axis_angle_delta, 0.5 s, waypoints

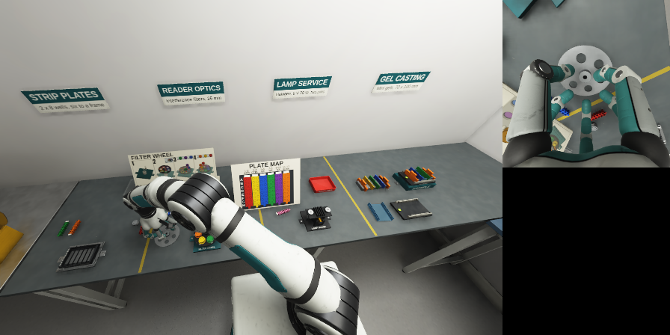R 446 534 907, 0 0 -100, -4 100 0, 54, tips 0 -42 147, 30 -9 147, 19 26 147, -18 26 147, -29 -10 147. Base. Head -8 45. Camera 23 179 1686, 70 -10 -71, -14 -99 0

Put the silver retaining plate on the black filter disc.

position: 0.0 -0.2 -1.7; gripper: 3.8; thumb: 0.0 1.2 -0.1; index: -0.6 0.2 -0.1; middle: -0.4 -0.6 -0.1; ring: 0.4 -0.5 -0.1; little: 0.6 0.2 -0.1
base: 0.0 0.0 0.0
